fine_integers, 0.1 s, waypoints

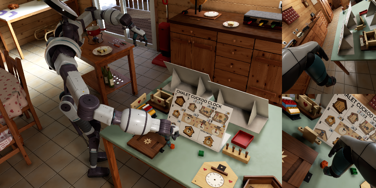R 662 -624 62, 0 -1 -100, 70 72 -1, 25, tips 21 27 153, 22 90 155, 9 54 93. L 578 300 351, 0 -1 -100, -97 26 0, 46, tips 21 -12 153, 21 -104 154, 8 -54 93. Base. Camera 446 -1797 1295, 3 82 -58, 99 -10 -9
66172,-62388,6238,-11796,-29117,89,2514,2134,2652,15322,2205,8966,15472,868,5445,9308,57821,30045,35126,19126,-24875,102,4628,2091,-1237,15320,2119,-10378,15443,837,-5431,9298,0,0,0

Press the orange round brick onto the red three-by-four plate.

66184,-62400,5245,-11806,-29113,100,2592,2113,2583,15338,2192,8994,15474,864,5444,9318,57825,30133,35089,19125,-24873,100,4629,2090,-1264,15321,2119,-10359,15442,838,-5432,9310,36,25,0
